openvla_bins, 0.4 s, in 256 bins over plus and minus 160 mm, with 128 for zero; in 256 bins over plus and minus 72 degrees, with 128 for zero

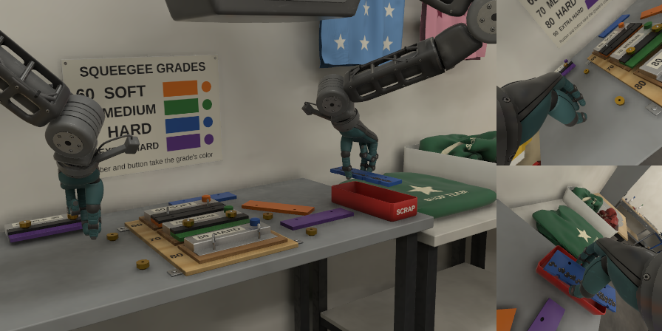R 267 15 1287, 3 98 21, 78 -15 61, 45, tips 15 18 124, 23 77 125, 6 78 125, -10 43 56. L -275 112 925, 4 98 21, 36 18 -92, 13, tips 15 -33 124, 24 -62 126, 6 -61 126, -10 -40 66. Base. Camera 1236, -3 -98 -21

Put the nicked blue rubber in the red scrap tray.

144 125 140 128 134 129 81 128 128 128 128 128 128 128 128 128 128 128 128 128 128 128 128 128 128 36 128 128 128 128 128 128 128 128 128 128 128 128 128 128 128
